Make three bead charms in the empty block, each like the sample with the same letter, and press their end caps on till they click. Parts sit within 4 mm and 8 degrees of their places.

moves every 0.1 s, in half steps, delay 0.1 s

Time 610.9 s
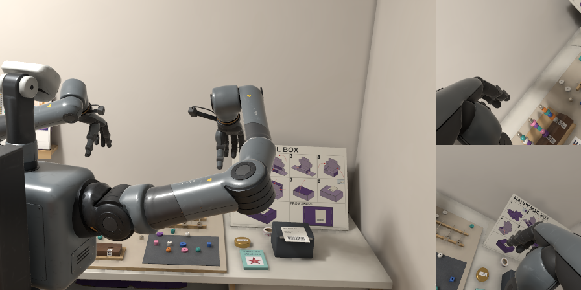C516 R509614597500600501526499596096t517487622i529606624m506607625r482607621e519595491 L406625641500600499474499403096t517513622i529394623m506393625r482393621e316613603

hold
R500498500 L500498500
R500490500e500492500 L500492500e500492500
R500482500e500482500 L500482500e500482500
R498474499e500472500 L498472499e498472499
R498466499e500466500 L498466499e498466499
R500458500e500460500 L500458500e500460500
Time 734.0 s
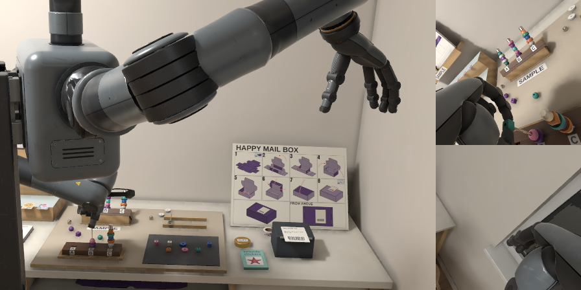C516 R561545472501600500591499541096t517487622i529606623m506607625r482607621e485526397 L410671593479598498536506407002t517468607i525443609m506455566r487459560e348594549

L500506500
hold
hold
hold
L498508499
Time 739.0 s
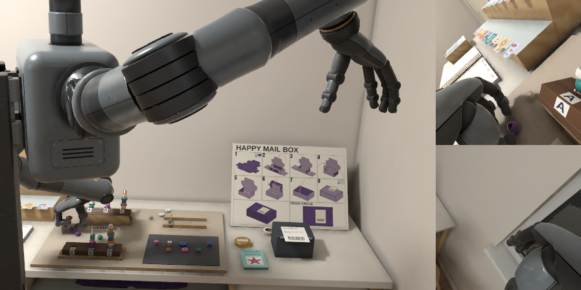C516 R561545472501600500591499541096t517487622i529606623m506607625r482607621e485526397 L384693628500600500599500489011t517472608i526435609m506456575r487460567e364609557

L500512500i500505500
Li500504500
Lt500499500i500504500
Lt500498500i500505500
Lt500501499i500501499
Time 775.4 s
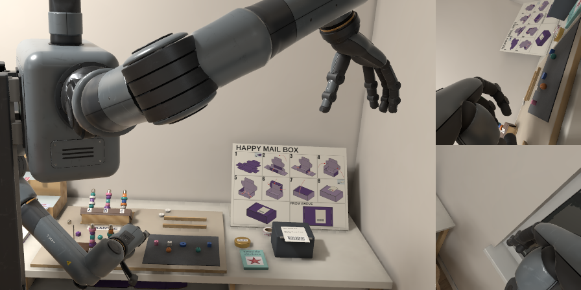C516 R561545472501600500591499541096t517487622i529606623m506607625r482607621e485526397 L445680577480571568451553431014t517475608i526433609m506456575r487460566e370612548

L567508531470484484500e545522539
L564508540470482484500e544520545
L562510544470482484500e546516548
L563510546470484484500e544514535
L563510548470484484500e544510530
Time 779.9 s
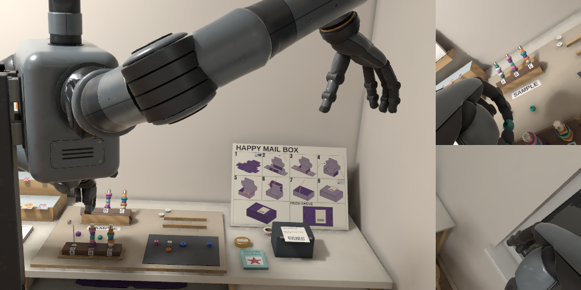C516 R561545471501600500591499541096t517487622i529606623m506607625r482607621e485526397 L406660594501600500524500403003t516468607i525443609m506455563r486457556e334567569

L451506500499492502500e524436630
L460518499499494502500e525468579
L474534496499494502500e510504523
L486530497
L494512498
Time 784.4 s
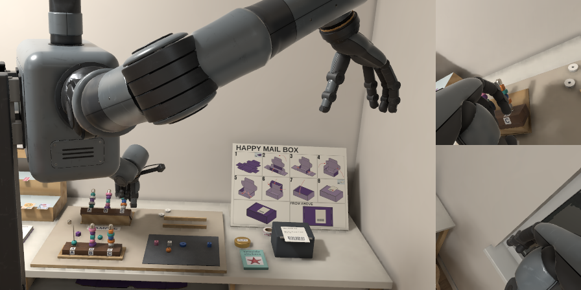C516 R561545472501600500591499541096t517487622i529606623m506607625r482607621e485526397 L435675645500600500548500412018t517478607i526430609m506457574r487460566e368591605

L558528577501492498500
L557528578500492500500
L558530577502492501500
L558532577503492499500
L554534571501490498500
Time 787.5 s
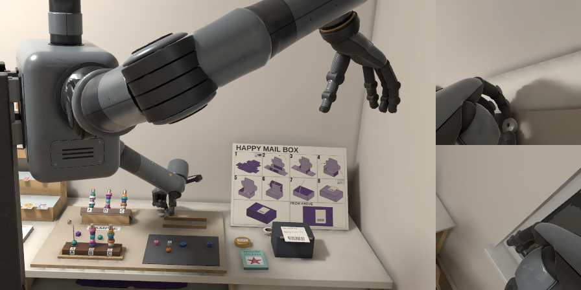C516 R561545472501600500591499541096t517487622i529606623m506607625r482607621e485526397 L458695676500600500558500418008t517472608i525439609m506457574r487460566e410603607

Lt501495498i500504497m500500497r500500497
L500496500m500500497
L496474494t501494498i500505498m500500497r500500497e473490513
L488452487m500500497r500500497
L471444465500502500500i500506498m500500497
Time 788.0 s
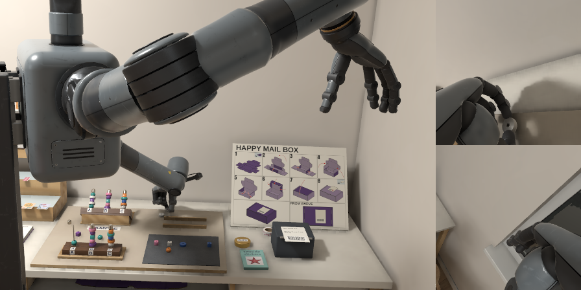C516 R561545472501600500591499541096t517487622i529606623m506607625r482607621e485526397 L457690675500600500558500418006t517471607i525439608m506456570r487460562e404601609

L454444443498506499500m500500497r500500497
L442456428500508500500
L438468422500510500500m500500497r500499497e401474489
L440476418498508499500e409470486
L439478420497508501500e417470480
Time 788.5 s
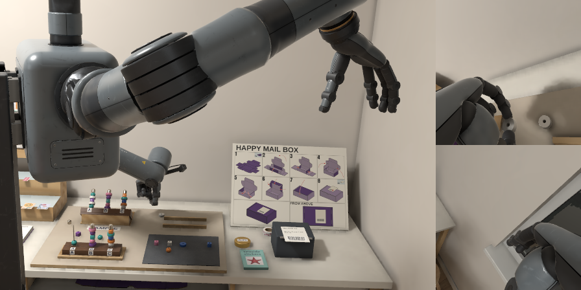C516 R561545472501600500591499541096t517487622i529606623m506607625r482607621e485526397 L443679656501600501552500415006t517471607i525439609m506456566r487459558e377595607

L437480419499508502500m500499498r500499498e423468478
L437480419500508500500e427462478
L437480419500508500500
L437480419499508502500
L437480419497510501500
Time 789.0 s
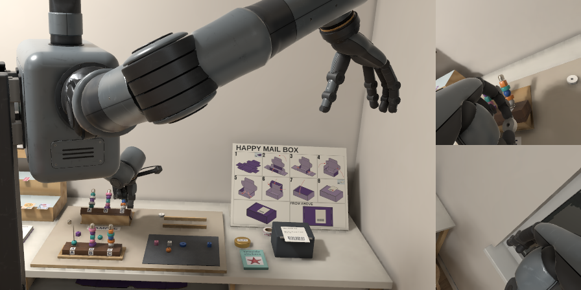C516 R561545472501600500591499541096t517487622i529606623m506607625r482607621e485526397 L426673634500600501545501411007t517471607i525439609m506455564r486458556e357585600

L439480420498510499500e445448476
L439482420500508500500e451448477
L439480420500508500500e456448474
L438480422500508500500e459446473
L438480422499508502500e465446475
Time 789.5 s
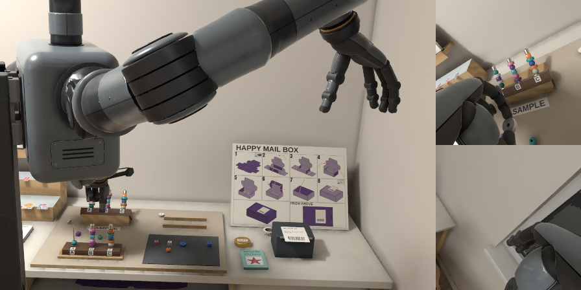C516 R561545472501600500591499541096t517487622i529606623m506607625r482607621e485526397 L409667612500600501537500407007t517471607i525439609m506455564r486458556e344570593

L438482422499508502500e468446477
L444488424498510499500e476450480
L455498439498508499500
L468506462500504500500
L484508481
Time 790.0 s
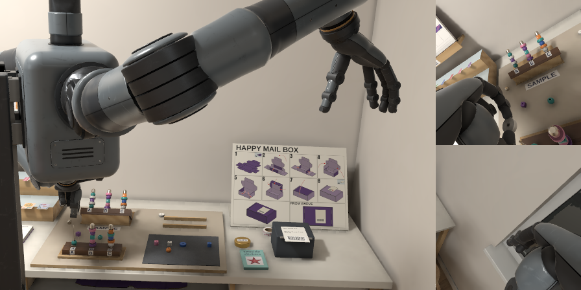C516 R561545472501600500591499541096t517487622i529606623m506607625r482607621e485526397 L396664595500600500530500405007t517471607i525439609m506455564r486458556e338560587

hold
hold
hold
L504514501
L504528500
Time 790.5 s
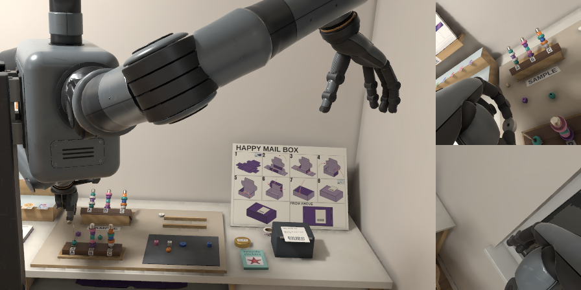C516 R561545472501600500591499541096t517487622i529606623m506607625r482607621e485526397 L396666594500600500530500405007t517471607i525439609m506455564r486458556e338561587

L504530500
L503524499
L502520501
L500522500e506516502
L501536498e508526501
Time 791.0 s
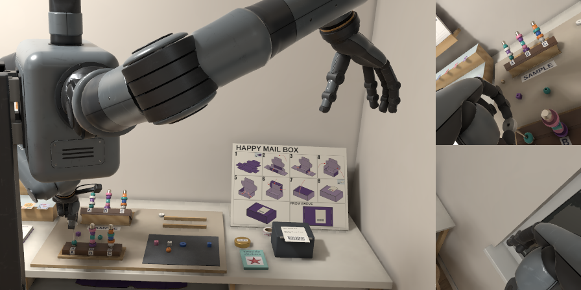C516 R561545472501600500591499541096t517487622i529606623m506607625r482607621e485526397 L396673594500600500530500405007t517471607i525439609m506455564r486458556e339567585

L500548500t500496499i500505498
L499548502t500499500i500502500
L500538500t500501500i500499500
L500522500t500502500i500498500
Li500498499
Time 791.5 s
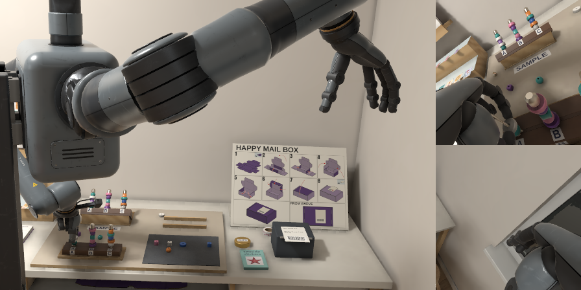C516 R561545472501600500591499541096t517487622i529606623m506607625r482607621e485526397 L396684594500600500530500405009t517472607i525438609m506455564r486458556e341575583

L500500500t500503500i500497500
Lt500504500i500495500m500500501r500500501
Lt500502500m500501505r500501505
L500496500m500502507r500502507
L500472500m500501507r500502507
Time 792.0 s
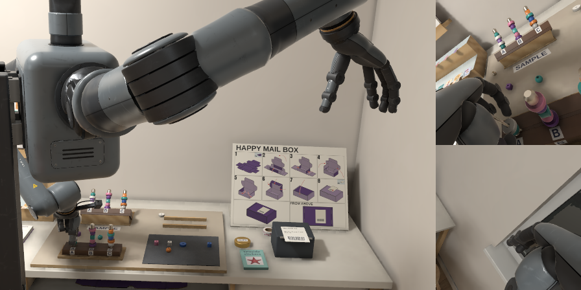C516 R561545472501600500591499541096t517487622i529606623m506607625r482607621e485526397 L396683594500600500530500405014t517475607i526433609m506457568r487459561e341575583

L500444500m500500506r500501505e490458515
L506420507m500499504r500500503e489442523
L516408515r500500502e492438525
L540416531500504500500e505456532
L558432549500506500500m500500501r500500501e512476535
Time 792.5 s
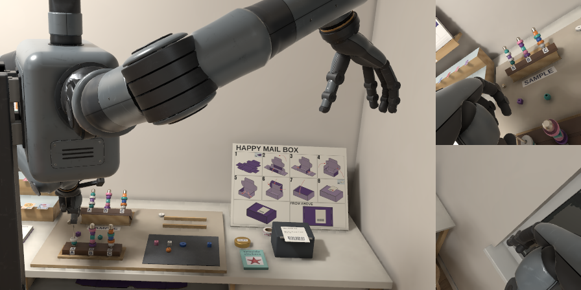C516 R561545472501600500591499541096t517487622i529606623m506607625r482607621e485526397 L400663597500600500529500404014t517475607i526433609m506456574r487460566e339562589

L559442562500508500500e517478539
L549446567e518476535
L523456552500490500500
L496468533502474501500
L478474524502466501500e477526450
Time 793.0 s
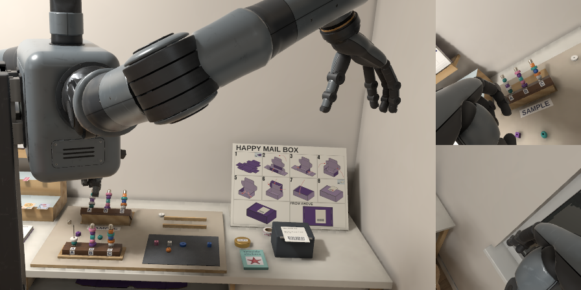C516 R561545472501600500591499541096t517487622i529606623m506607625r482607621e485526397 L410650612500600500535500406014t517475607i526433609m506456575r487460567e341557594

L470476522500462500500e462560395
L462478521500462500500e468574369
L458482520502464501500e486566383
L459490518502464501500e503560405
L464502516502464501500e516564420
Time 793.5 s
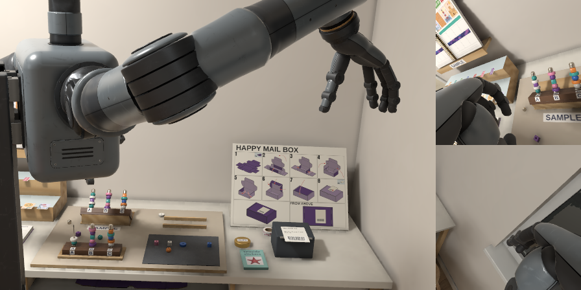C516 R561545472501600500591499541096t517487622i529606623m506607625r482607621e486526397 L399645617500600500565499424014t517475607i526433609m506456575r487460567e335574565

L466518515502464501500e530570430
L469534514500462500500e539574440
L477562510500464500500e544568466
L486586508502466501500e545560490
L496600505500466500500e547556501
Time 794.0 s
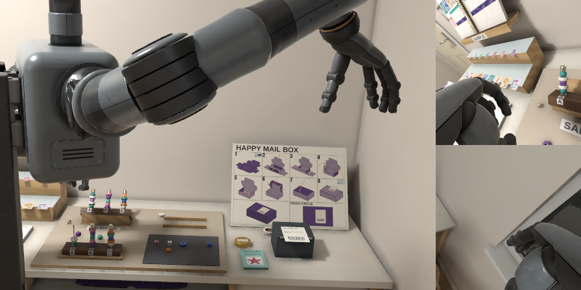C516 R561545472501600500591499541096t517487622i529606623m506607625r482607621e485526397 L392658620500600500587500450014t517475607i526433609m506456575r487460567e345592553

L501606503500468500500e550556505
L501606503500470500500e551552507
L500600500500472500500e550546509
L500582500500476500500e544536509
L500558500500482500500e532526506
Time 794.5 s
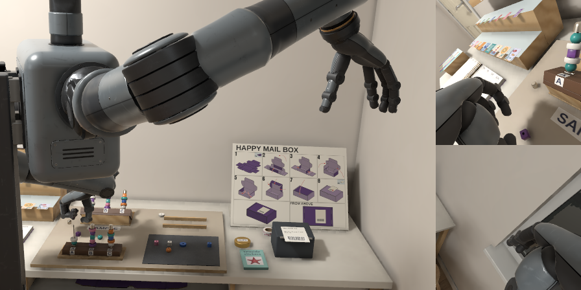C516 R561545472501600500591499541096t517487622i529606623m506607625r482607621e485526397 L392686620500600500597500476014t517475607i526433609m506456575r487460567e359605555

L500530500
hold
hold
hold
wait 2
L497512501
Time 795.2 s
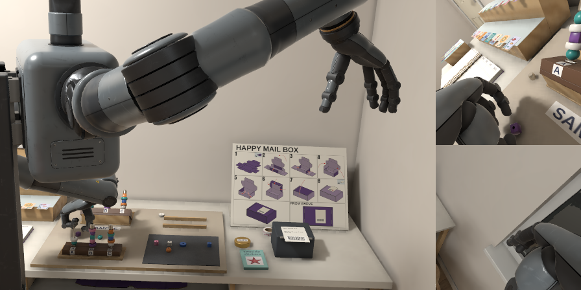C516 R561545472501600500591499541096t517487622i529606623m506607625r482607621e485526397 L392689620500600500598500480014t517475607i526433609m506456575r487460567e361607555

L497524501t500498501i500503500
L498528499t500495501i499505500
L500522500
L500512500i499505500
Li499505500
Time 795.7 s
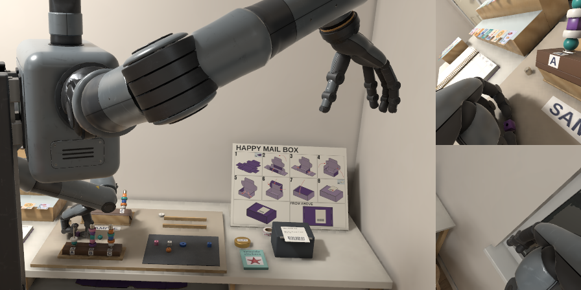C516 R561545472501600500591499541096t517487622i529606623m506607625r482607621e485526397 L392695620500600500598500480008t517471608i525437609m506456575r487460567e362608556

Lt500498500i499505500
Li499505500
Lt500497500i499505500
Lt500501500i500501500
L499496497t501498498i500502498m500500499r500500499
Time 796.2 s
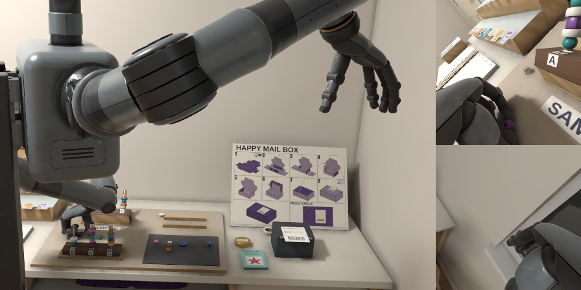C516 R561545472501600500591499541096t517487622i529606623m506607625r482607621e485526397 L392695620500600500598500480003t517469608i525444609m506456575r487460567e362608556

L500476489t501496497i500503497m500500497r500500497
L503456482t501494497i500504497
L504454478500514500500m500500497r500500497e469476486
L502460477500528500500t501494499i500506498m500500497r500500497
L501464477502534501500m500500497r500500497
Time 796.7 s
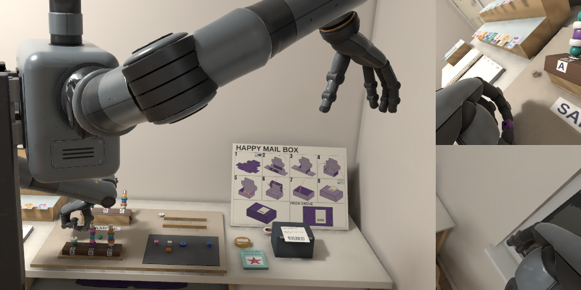C516 R561545472501600500591499541096t517487622i529606623m506607625r482607621e485526397 L392686616500600500596500473002t517468606i525444608m506456571r487460563e356603552

L502464473500534500500m500500497r500500497
L505460470500536500500
L506458468500536500500m500500497r500499497e455448493
L505456465500534500500e456444498
L503454465500534500500m500500497r500499498
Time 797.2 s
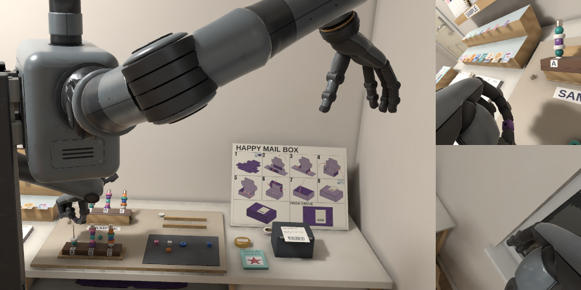C516 R561545472501600500591499541096t517487622i529606623m506607625r482607621e485526397 L394675608500600500582500443001t517468607i525444609m506456567r487459559e344590549

L505456465500536500500
L506460468500534500500m500499498r500499499e463440507
L503470475500528500500e466442538
L505480483499524497500e468436586
L504484484498524499500e481426641
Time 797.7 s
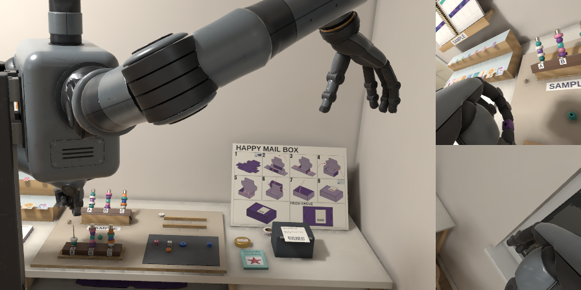C516 R561545472501600500591499541096t517487622i529606623m506607625r482607621e485526397 L395665600500600501561501421002t517468607i525444609m506455564r487458557e335573558

L500486483499526502500e497424649
L499486480500530500500e516432624
L502496479498534499500e523452589
L502508479499534502500e516472558
L501516486500528500500
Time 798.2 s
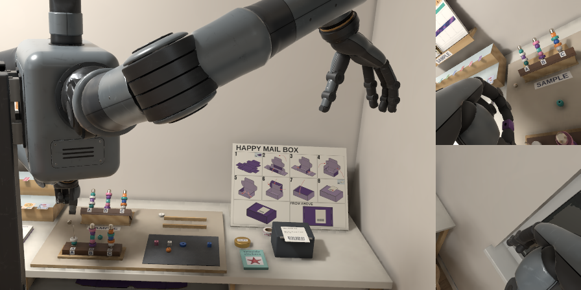C516 R561545472501600500591499541096t517487622i529606623m506607625r482607621e485526397 L396662595500600500536500407002t517468607i525444609m506455564r487458557e337559587

L500520494500520500500
L500516500500512500500
hold
hold
hold
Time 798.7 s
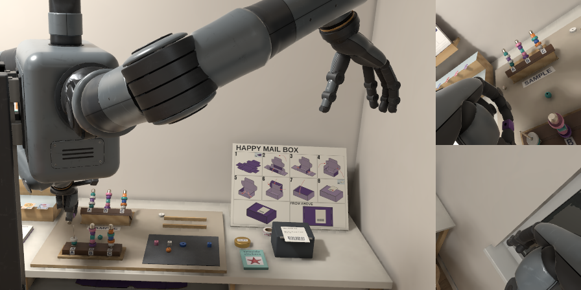C516 R561545472501600500591499541096t517487622i529606623m506607625r482607621e485526397 L396666594500600500524500403002t517468607i525444609m506455564r487458557e338559589

L503512499500494500500i499506496m500500499r500499499
L505524498500488500500
L504524500500490500500
L502518501
L500514500
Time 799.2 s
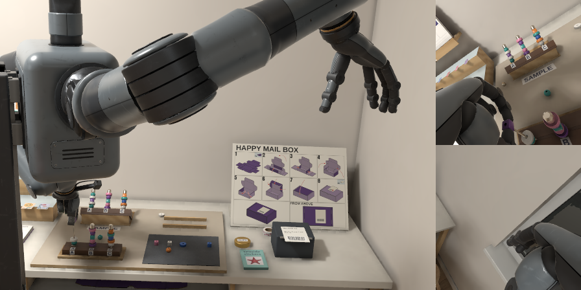C516 R561545472501600500591499541096t517487622i529606623m506607625r482607621e485526397 L396670594500600500529500404002t517468607i525444609m506455563r486457556e338565586

L500512500
L500508500
hold
hold
L500506500
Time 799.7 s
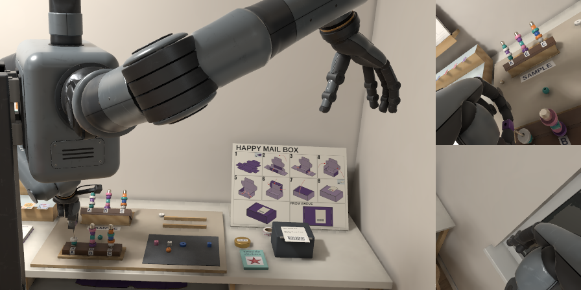C516 R561545472501600500591499541096t517487622i529606623m506607625r482607621e485526397 L397672594500600500529500404002t517468607i525444609m506455563r486457556e339567585

L500514500e505508504
L500526500
L499536502t501496499i500505497
L500536500t500499500i500502499
L500530500t500501500i500499500
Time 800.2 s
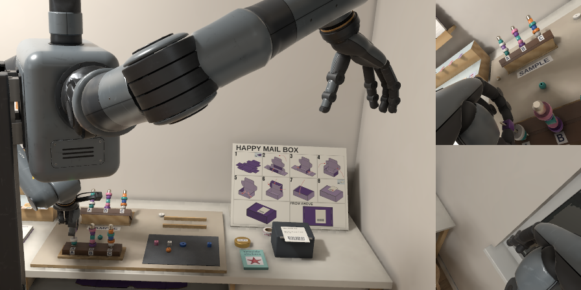C516 R561545472501600500591499541096t517487622i529606623m506607625r482607621e486526397 L397679594500600500529500404002t517468607i525444609m506455563r486457556e340572584

L500518500t500501500
Lt500502500i500498500
Lt500502500i500497500
Lt500504500i500496500
Lt500502500i500495500m500501503r500501503
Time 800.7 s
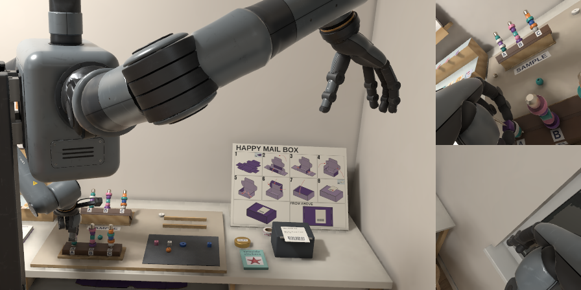C516 R561545472501600500591499541096t517487622i529606623m506607625r482607621e486526397 L397682594500600500529500404007t517471608i525440609m506455563r486457556e341574584

Lt501500500m500501507r500501505
L500494500t501498500m500501509r500501505
L500472500r500501505
L499446502t500502500i500497500m500500505r500501505e492460516
L504424506t500507500i501493500r500501505e489442523
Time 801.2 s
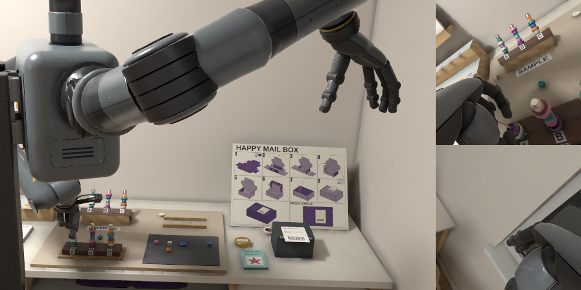C516 R561545472501600500591499541096t517487622i529606623m506607625r482607621e486526397 L396675594500600500529500404008t517471608i525436609m506457573r487459563e339569585

L513414516r500501503e492436527
L533436541500504500500e506458535
L552470565500508500500e521490540
L564500579500510500500e526518538
L565520581500510500500e535536537
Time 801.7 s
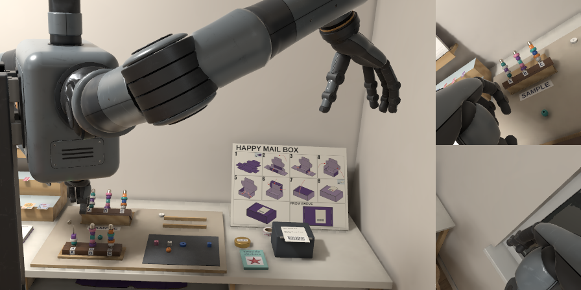C516 R561545472501600500591499541096t517487622i529606623m506607625r482607621e486526397 L407663607500600500525500403018t517478608i526430609m506457574r487460566e342562594

L563530581500510500500e535540535
L562530578500510500500e539540532
L560528577502510501500e538538530
L560530577503510499500e542538529
L562530578501510498500e545536528
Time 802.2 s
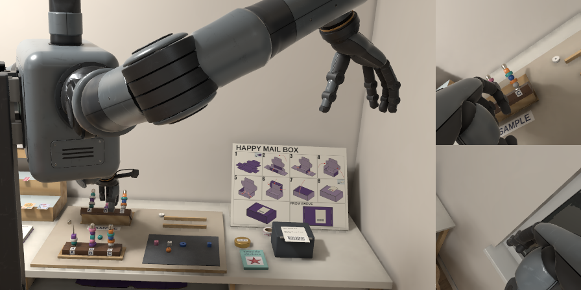C516 R561545472501600500591499541096t517487622i529606623m506607625r482607621e485526397 L423672628500600500516500401018t517478608i526430609m506457574r487460566e353573604

L562530578500508500500e548538525
L562530578500508500500e551540522
L562530578501510498500e552538520
L562530578501510498500e555536519
L560528577500510500500e559534519
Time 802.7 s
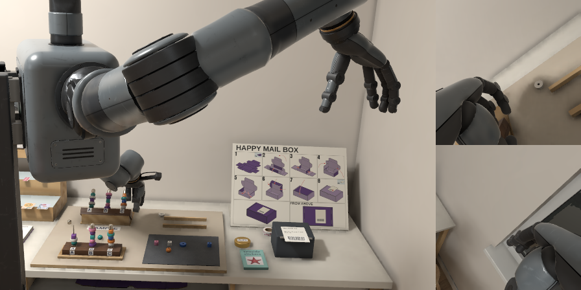C516 R561545472501600500591499541096t517487622i529606623m506607625r482607621e486526397 L440680650500600500507500400018t517478608i526430609m506457574r487460566e367584610

L561532575502510501500e562534516
L558534572503510499500
L543532554501508498500
L525528534
L511518517
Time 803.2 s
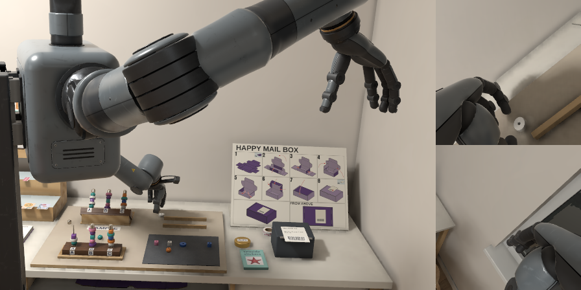C516 R561545472501600500591499541096t517487622i529606623m506607625r482607621e485526397 L453689666500600500500500400018t517478608i526430609m506457574r487460566e383592612

hold
hold
L499498497500502500500
hold
L500500500
